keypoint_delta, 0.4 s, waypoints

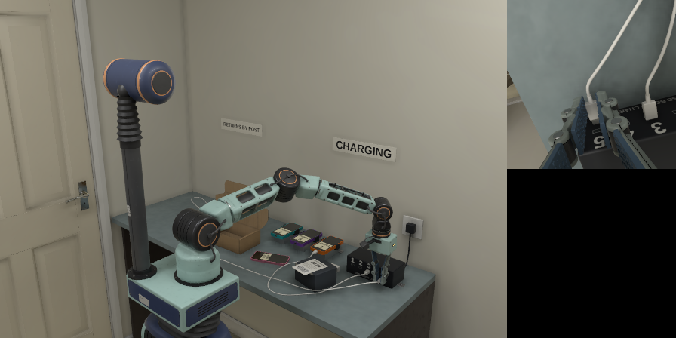R 453 879 1515, 6 99 8, -73 -1 68, 15. Base. Camera 938, 0 29 96, 100 1 0

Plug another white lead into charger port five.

R510501508489500511511500490
